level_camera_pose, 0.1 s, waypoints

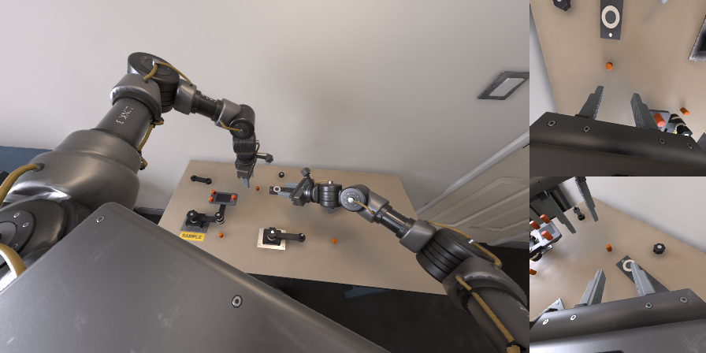R 84 619 421, -65 57 50, 61 0 80, 46. L -67 601 459, 0 100 0, -24 0 -97, 49. Head 25 52. Camera 706, 0 78 62, 100 0 0
R521655355435557550561500580046 L483650365500600500476500403049 E500500

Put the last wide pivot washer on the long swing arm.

R516661367443557559572500570046 L473650380500600500476500403049 E498500
